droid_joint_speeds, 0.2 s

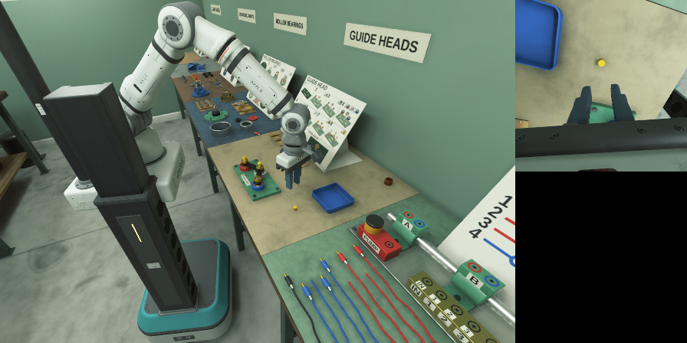R joints 113 41 92 0 47 28, -173 -535 112, 0 1 -100, -62 78 0, 26. Torso joints 568. Base. Camera -805 -400 637, 80 -3 -59, -8 -99 -6

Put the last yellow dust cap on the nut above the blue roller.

[0.06, 0.32, -0.13, 0.00, -0.19, -0.06, 0.76, 0.000, 0.000, 0.000, 0.00]
